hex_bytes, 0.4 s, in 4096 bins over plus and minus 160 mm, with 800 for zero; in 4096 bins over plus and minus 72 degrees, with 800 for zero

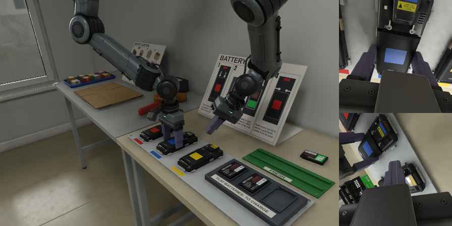R 112 418 795, -58 80 16, 81 56 14, 0. L -23 462 812, 0 100 0, 57 0 -82, 66. Base. Camera 489, -3 40 92, 100 8 0

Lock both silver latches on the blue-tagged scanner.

800800800800800800FF37FC8067AD800800800676800800800
